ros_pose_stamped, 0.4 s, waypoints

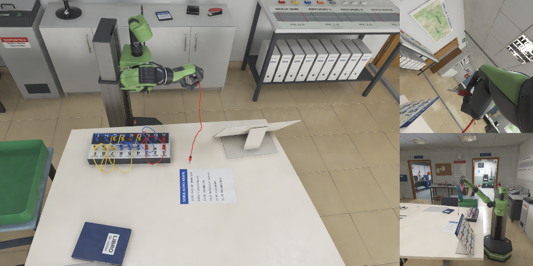R 387 -538 599, 69 3 -73, 64 45 62, 2, tips 16 34 107, 19 56 108, 6 46 62, -10 43 56. Base. Camera 310 -1415 1358, 7 63 -77, 100 -2 8
pose: {position: {x: 0.3868, y: -0.5378, z: 0.5991}, orientation: {x: 0.483, y: 0.794, z: 0.206, w: 0.306}}
gripper: {position: 0.0021}
thumb: {thumb_x: 0.0161, thumb_y: 0.0339, thumb_z: 0.1065}
index: {index_x: 0.0185, index_y: 0.0564, index_z: 0.1079}
middle: {middle_x: 0.0065, middle_y: 0.0456, middle_z: 0.0624}
ring: {ring_x: -0.0099, ring_y: 0.0433, ring_z: 0.0557}
base: {forward: 0.0000, left: 0.0000, turn_left: 0.000}

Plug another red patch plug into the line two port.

pose: {position: {x: 0.3867, y: -0.5385, z: 0.6019}, orientation: {x: 0.484, y: 0.792, z: 0.206, w: 0.309}}
gripper: {position: 0.0002}
thumb: {thumb_x: 0.0173, thumb_y: 0.0432, thumb_z: 0.1013}
index: {index_x: 0.0200, index_y: 0.0462, index_z: 0.1026}
middle: {middle_x: 0.0065, middle_y: 0.0457, middle_z: 0.0625}
